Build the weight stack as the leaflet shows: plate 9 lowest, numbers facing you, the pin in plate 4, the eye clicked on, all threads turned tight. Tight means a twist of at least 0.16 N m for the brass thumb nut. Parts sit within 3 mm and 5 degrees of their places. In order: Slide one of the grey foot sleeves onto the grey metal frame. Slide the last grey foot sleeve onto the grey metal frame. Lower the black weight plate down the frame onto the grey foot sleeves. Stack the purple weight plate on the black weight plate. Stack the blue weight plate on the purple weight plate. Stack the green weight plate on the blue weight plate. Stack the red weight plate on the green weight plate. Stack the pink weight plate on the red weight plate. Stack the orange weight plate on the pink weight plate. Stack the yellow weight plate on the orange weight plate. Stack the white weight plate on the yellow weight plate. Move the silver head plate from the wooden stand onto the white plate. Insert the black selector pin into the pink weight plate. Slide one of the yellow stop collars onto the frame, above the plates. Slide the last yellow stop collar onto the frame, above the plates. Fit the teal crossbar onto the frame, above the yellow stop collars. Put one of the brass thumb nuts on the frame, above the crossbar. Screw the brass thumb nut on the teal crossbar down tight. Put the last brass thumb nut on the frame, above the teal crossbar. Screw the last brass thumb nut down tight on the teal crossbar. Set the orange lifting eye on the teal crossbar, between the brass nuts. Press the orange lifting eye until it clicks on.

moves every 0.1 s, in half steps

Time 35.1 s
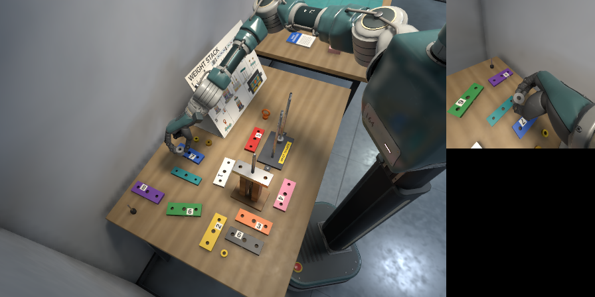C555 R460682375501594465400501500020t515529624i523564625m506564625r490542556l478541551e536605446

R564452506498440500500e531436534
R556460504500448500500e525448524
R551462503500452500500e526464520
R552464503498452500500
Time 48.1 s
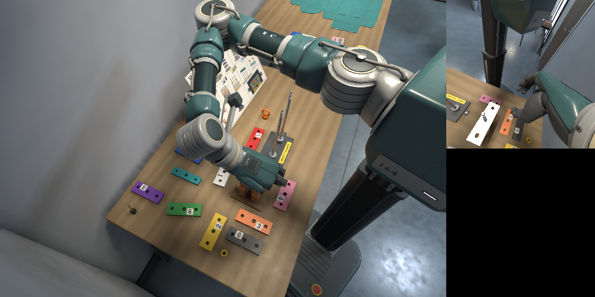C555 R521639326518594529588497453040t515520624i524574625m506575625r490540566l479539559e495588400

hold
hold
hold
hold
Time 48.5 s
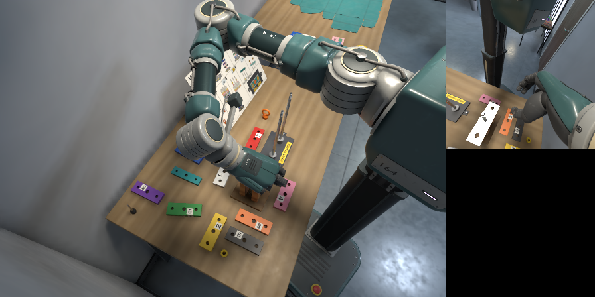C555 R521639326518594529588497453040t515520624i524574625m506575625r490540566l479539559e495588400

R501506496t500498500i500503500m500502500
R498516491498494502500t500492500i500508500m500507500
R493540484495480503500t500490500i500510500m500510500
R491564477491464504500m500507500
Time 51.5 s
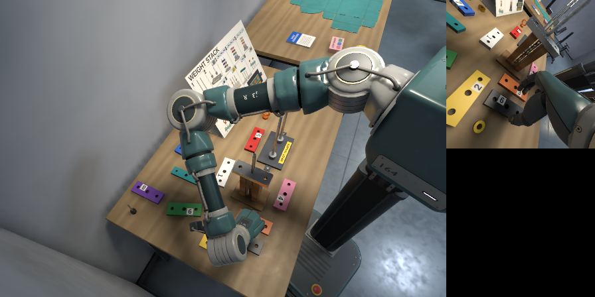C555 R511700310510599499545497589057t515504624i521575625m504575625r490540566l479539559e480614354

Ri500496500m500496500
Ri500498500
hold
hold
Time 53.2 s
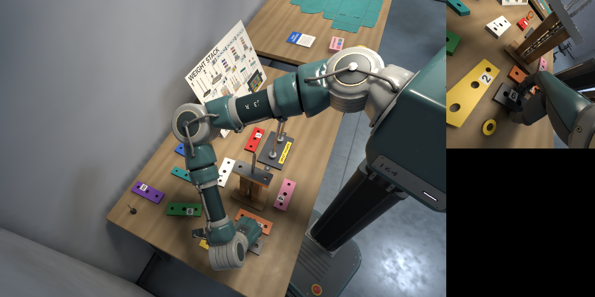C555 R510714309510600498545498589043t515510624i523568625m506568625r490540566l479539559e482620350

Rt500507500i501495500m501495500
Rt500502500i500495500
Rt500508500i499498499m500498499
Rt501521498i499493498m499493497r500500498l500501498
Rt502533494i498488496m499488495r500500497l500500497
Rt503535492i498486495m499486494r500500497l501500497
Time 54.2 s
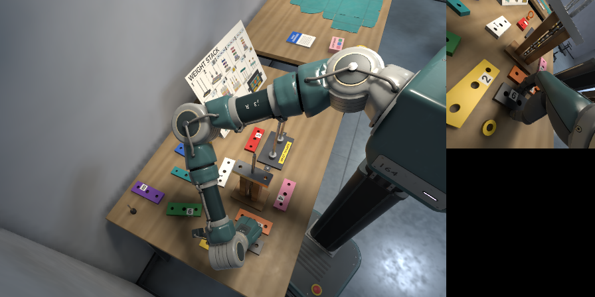C555 R510714310510600498545498589038t515513625i524566626m505566625r490540560l479540554e482620350

Rl501498500
hold
hold
hold
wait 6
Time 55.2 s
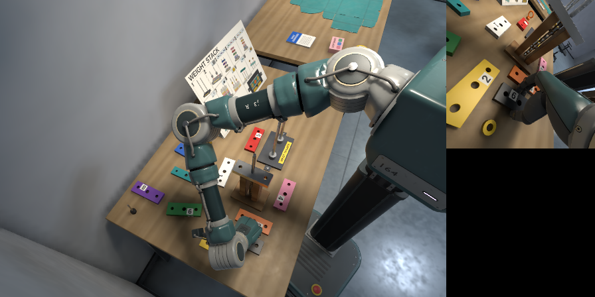C555 R510714310510600498545498589038t515513625i524565626m506566625r490540559l480538554e482620350

R504484499
R502462498
R502426500500506500500
R502392502500514500500
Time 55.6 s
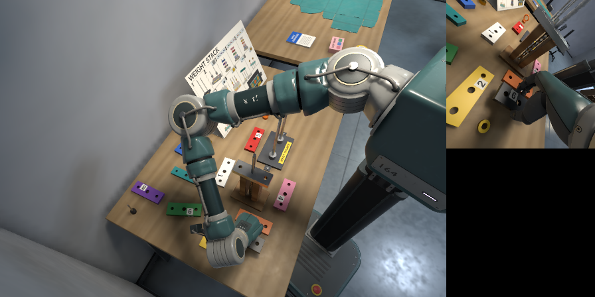C555 R510703309510600497548498588038t515513625i524565626m506566625r490540559l480538554e481616352

R502370502500532500500
R503362507500550498500e494432572
R501360515498562498500e504426591
R499360524498568498500
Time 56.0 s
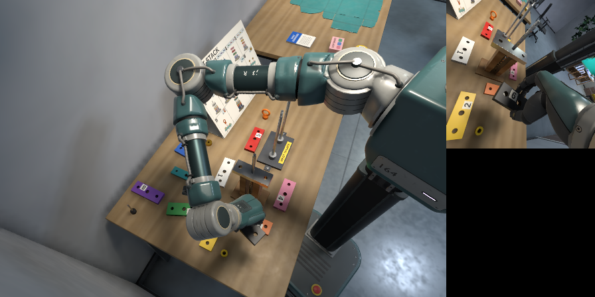C555 R510674311508599493578498563038t515513625i524565626m506566625r490540559l480538554e480602368

R497362540498570498500
R496370554500568500500
R494384574500568500500
R490400590498566500500
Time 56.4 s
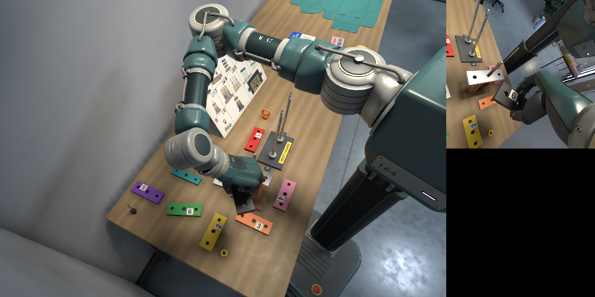C555 R508647325504599490599498516038t515513625i524565626m506566625r490540559l480538554e492590396

R490428600498560500500
R490454600500548500500
R489476588500532498500e603484570
R491492570500518500500e576494544
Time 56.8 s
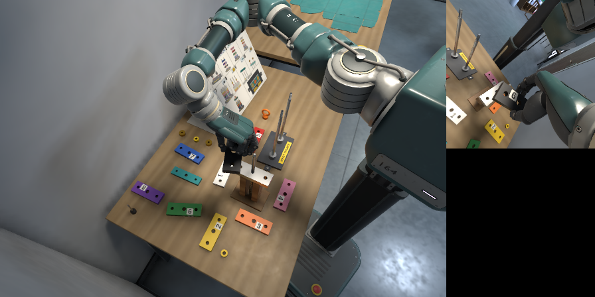C555 R505638345501599488599497484038t515513625i524565626m506566625r490540559l480538554e518583418

R494502546
R496504526502502500500
R497502512
hold
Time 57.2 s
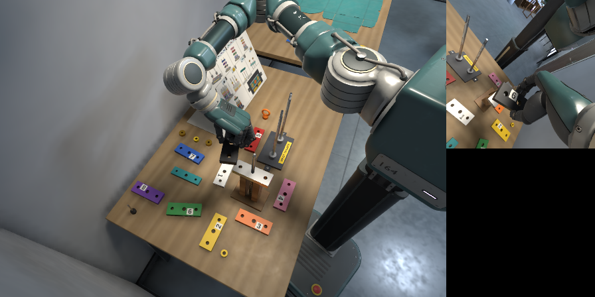C555 R504639351501599488598497482038t515513625i524565626m506566625r490540559l480538554e524582422

R502498498
hold
B499500499
B493501492
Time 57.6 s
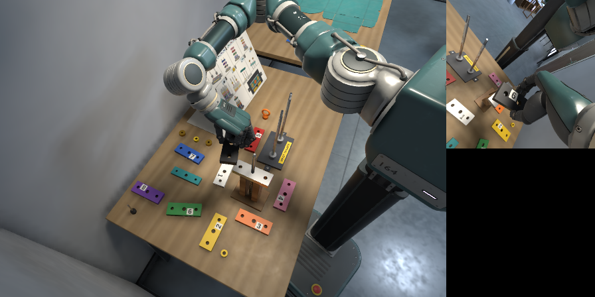C555 R504640351501599488598497482038t515513625i524565626m506566625r490540559l480538554e524582422

B481503479
B467506464
B457508452
B451509445
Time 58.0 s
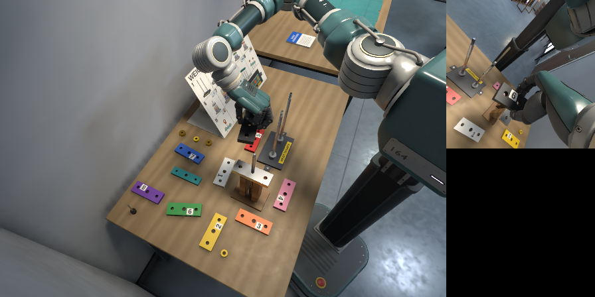C555 R521640370499599488596497471038t515513625i524565626m506566625r490540559l480538554e546582435

B450510444
B453509449
B461508457
B471506467
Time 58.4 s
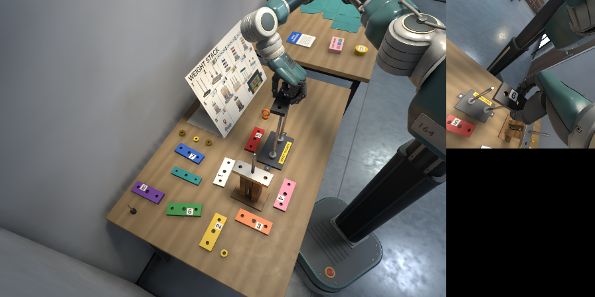C555 R547639391497599488590498457038t515513625i524565626m506566625r490540559l480538554e581582453

B484503481
hold
R493498496
hold
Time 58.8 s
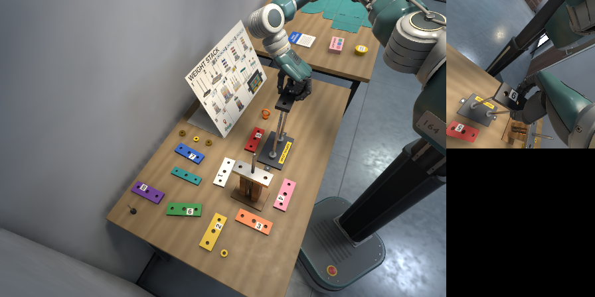C555 R548640393497599489589497455038t515513625i524565626m506566625r490540559l480538554e588582456

hold
hold
hold
hold
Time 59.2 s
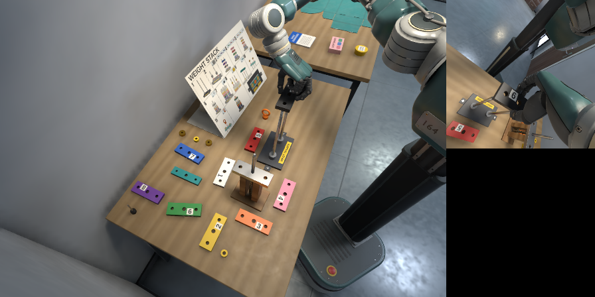C555 R549640393497599489589497455038t515513625i524565626m506566625r490540559l480538554e588582456

hold
hold
R502504498
R504510501
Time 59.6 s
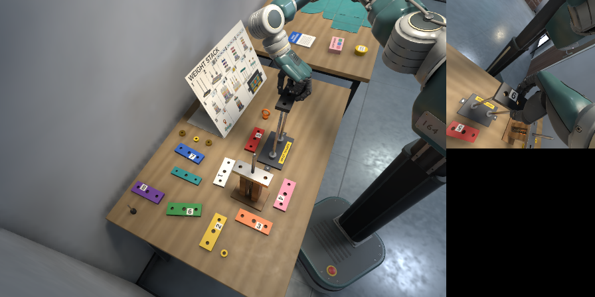C555 R549641393497599489589497455038t515513625i524565626m506566625r490540559l480538554e588582456

R504506501
hold
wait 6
R500498498
R500504498500502502500
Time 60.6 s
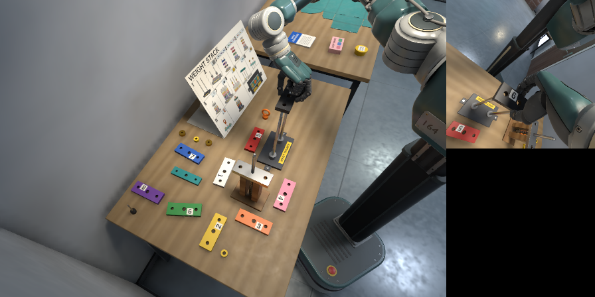C555 R549642394497599489589497455038t515513625i524565626m506566625r490540559l480538554e588582456

R500506500
R502506502
R502506500
R502506498
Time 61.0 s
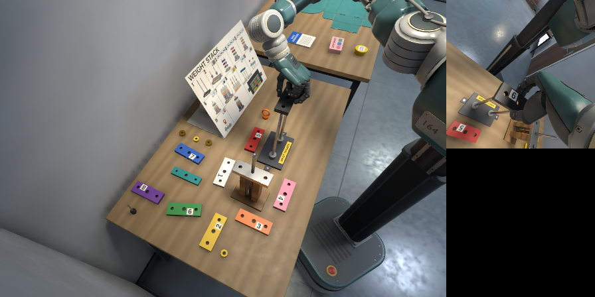C555 R549644394497599488589498454038t515513625i524565626m506566625r490540559l480538554e589582456

R500506498
R500506498
R502506498
R502504498
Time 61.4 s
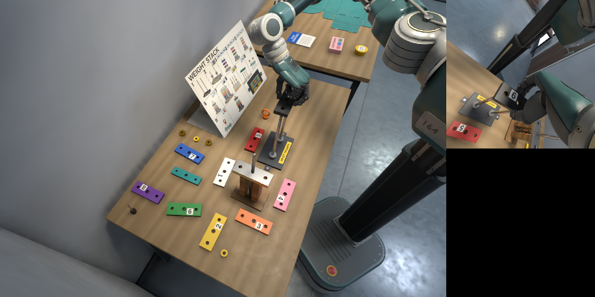C555 R549646394497599488589498454038t515513625i524565626m506566625r490540559l480538554e588582456

R502502498
hold
hold
hold
R502510498
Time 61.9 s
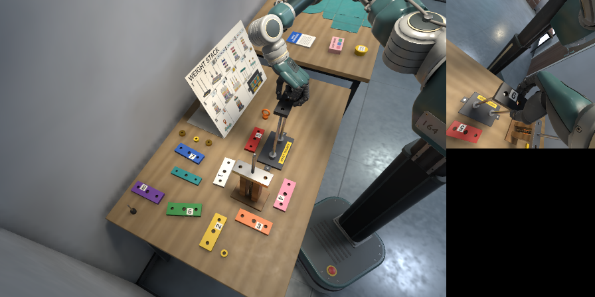C555 R549647394497599488589498454038t515513625i524565626m506566625r490540559l480538554e588582456

R502526498
R502550498
R500568498500500502500
R500580498
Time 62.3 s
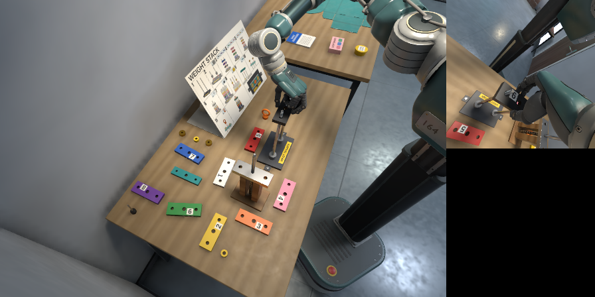C555 R549658394496599488589498454038t515512625i524565626m506566625r490540559l480538554e585582455

R500586498
R502588498
R502586498
R502586498
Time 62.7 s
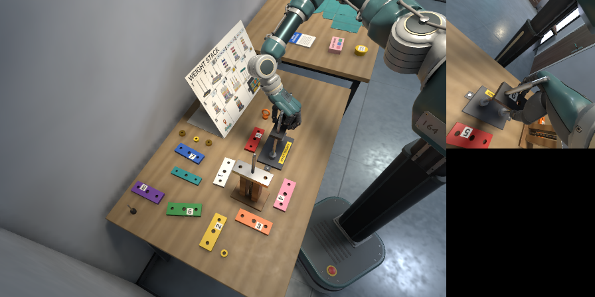C555 R549677394496599488589498454038t515512625i524565626m506566625r490540559l480538554e575583453

R500586498
R500584498
R500578498
R502568498
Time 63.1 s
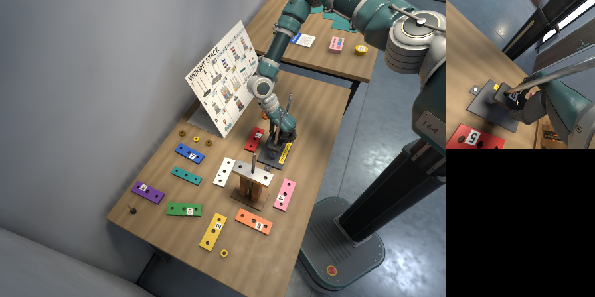C555 R549697394496599488589498454038t515513625i524565626m506566625r490540559l480538554e563589448

R502552498
R502534498
R502518498
R502506498
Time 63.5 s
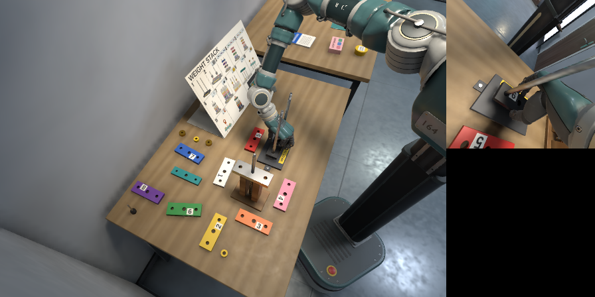C555 R549706394496599488589498454038t516513625i524565626m506565625r490540559l480538554e557592444

hold
hold
Rt500509499i500503500m500503500l500500501
Rt500484499i501507500m501507499
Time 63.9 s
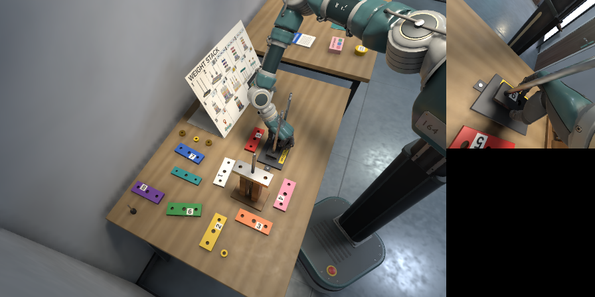C555 R549706394496599488589498454041t516512625i524568626m506568625r490540559l479538554e557592444

Rt502484500
Rt502483499i500505500m501506499
R502502498t500494499i498501500m499501501
Rt498501500i497499500m498499501
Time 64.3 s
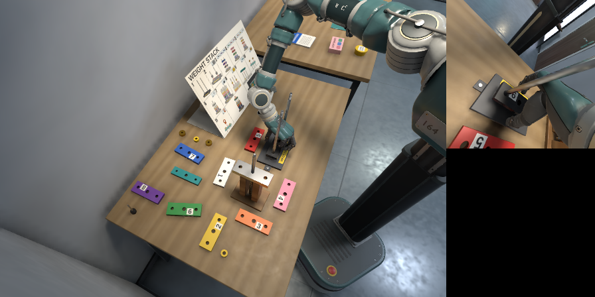C555 R549706394496599488589498454063t517496624i523573626m506573625r490540559l479538555e557593444

Rt498505500m498498501
Rt499506500m498499500
Ri499499500m499499500
Rt500502500
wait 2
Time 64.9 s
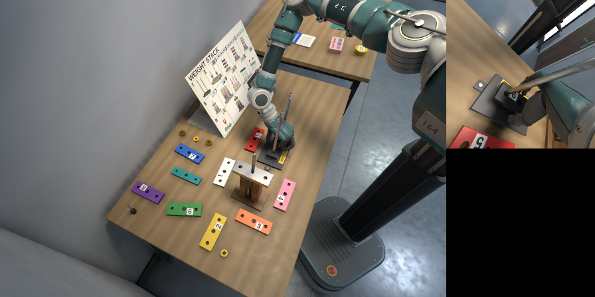C555 R549706394496599488589498454054t515502624i521571626m504571625r490540559l479538555e557593444

R502484498t500501500
R502462498
R500432498
R500404498
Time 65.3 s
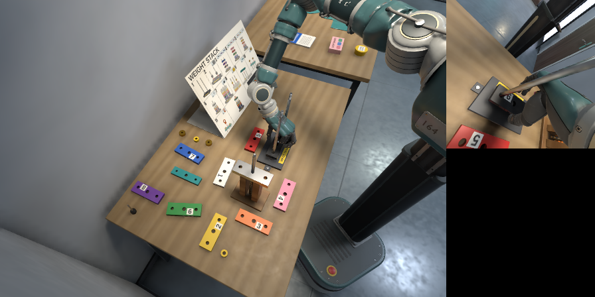C555 R549698394496599488589498454053t515503624i521571626m504571625r490540559l479538555e562589447

R502382498e578470536
R502368498e583478531
R502364498e581486524
R502366498
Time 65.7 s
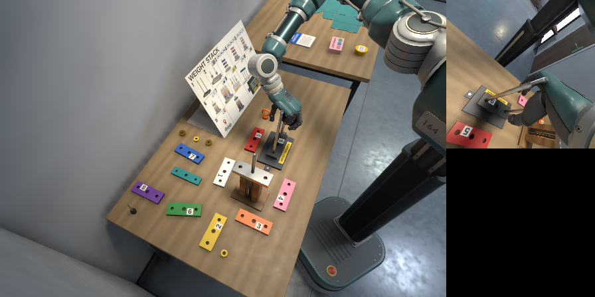C555 R549671394495599488589499454053t515503624i521571626m504571625r490540559l479538555e579583454

R502378498
R500390498
R501410496
R501430496
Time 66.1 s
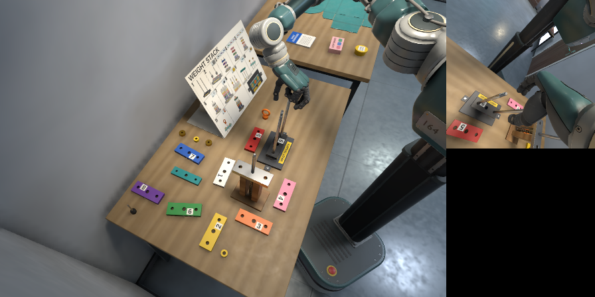C555 R549647394495599488589499454053t515503624i521571626m504571625r490540559l479538555e589582456

R501452496
R500472498
R500488498
hold
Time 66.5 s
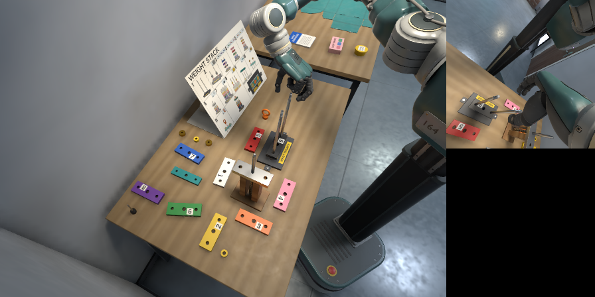C555 R549640394496599488589498454053t515503624i521571626m504571625r490540559l479538555e590582456

R500498498
hold
B501499501
B503495510
B506487526
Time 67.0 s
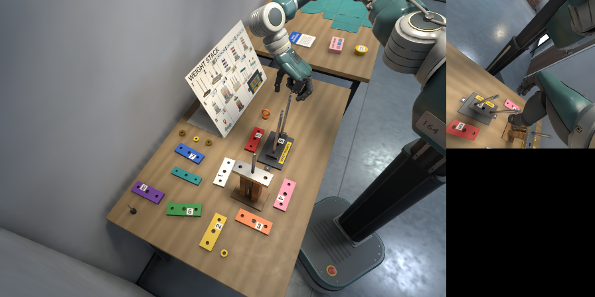C555 R548640394496599488589499455053t515503624i521571626m504571625r490540559l479538555e588582456

B510479544
B514473557
B516469563
B516470562
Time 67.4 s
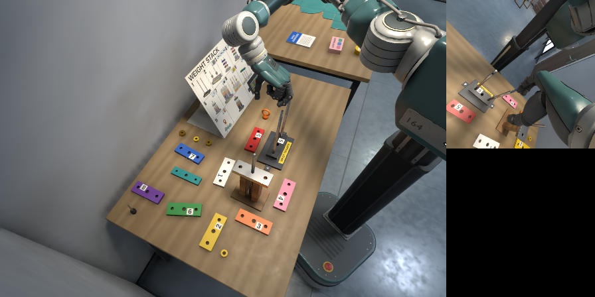C555 R530640387498599487595498470053t515503624i521571626m504571625r490540559l479538555e560582454

B514474554
B510480541
B505488524
hold
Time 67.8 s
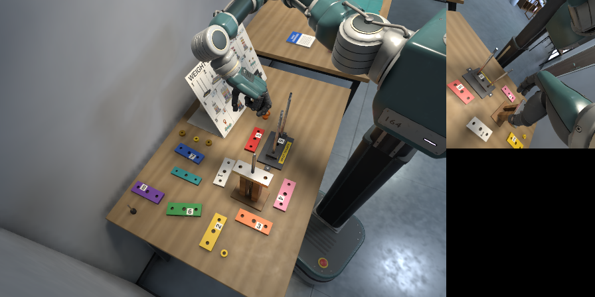C555 R516640379500599488598498483053t515503624i521571626m504571625r490540559l479538555e537582450

hold
hold
hold
hold
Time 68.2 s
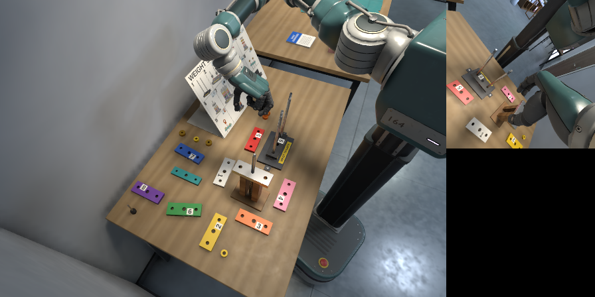C555 R518640379499599487598499482053t515503624i521571626m504571625r490540559l479538555e538582450

hold
hold
hold
R489508493
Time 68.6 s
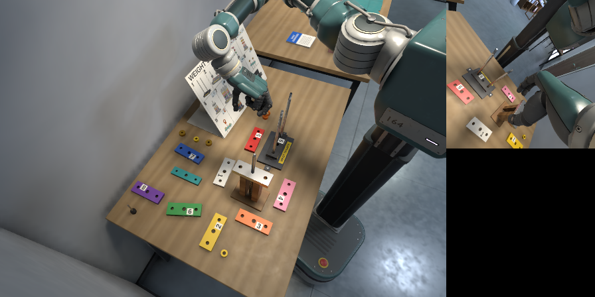C555 R517640379500599487598498482053t515503624i521571626m504571625r490540559l479538555e538582450

R472518490500504500500
R445536480500514500500
R421552470500526500500
R402562464502548500500
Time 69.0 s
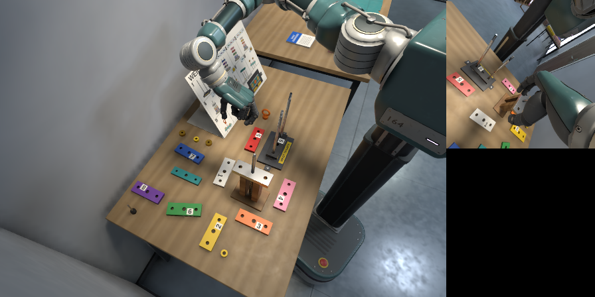C555 R506647375499599488596498472053t515503624i521571626m504571625r490540559l479538555e530583446

R394568462502568500500
R392570462500578500500
R392570462500582500500
R390570461502584500500
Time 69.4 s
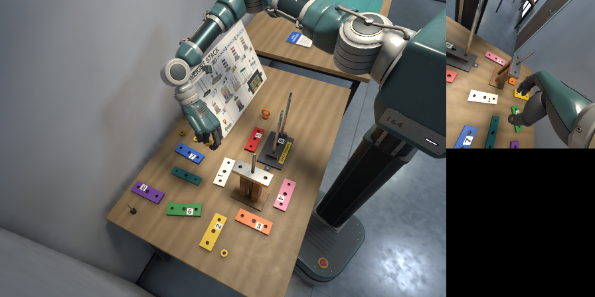C555 R482663367494599492567498426053t515503624i521571626m504571625r490540559l479538555e519585439

R390572461502584500500
R390572459500582502500
R390570459500582502500
R390570461500584502500
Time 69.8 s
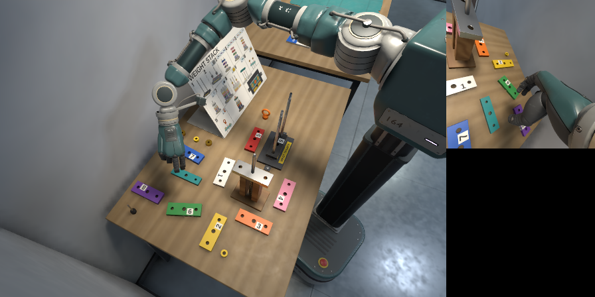C555 R457679359492600498512499401053t515503624i521571626m504571625r490540559l479538555e509590428

R392570462500582502500e450530431
R400564463498568502500
R407554465498552502500
R428548474500534502500
